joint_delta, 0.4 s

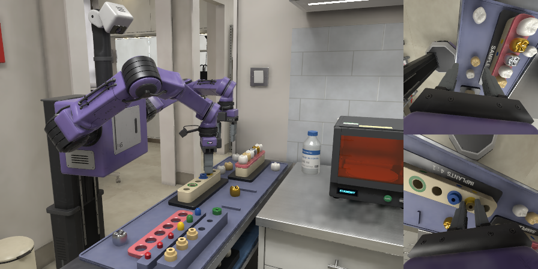R joints 126 4 61 97 -32 -76 75, 415 53 75, 0 0 -100, -38 93 0, 21. L joints 131 70 61 118 -37 -113 -18, 427 290 138, 0 0 -100, 98 -18 0, 55. Torso joints 748. Base. Camera 716 -1052 445, -28 94 -21, 96 28 -1

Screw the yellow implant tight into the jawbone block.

R613423395499634603956479 L500499500499500501500500 B500500500
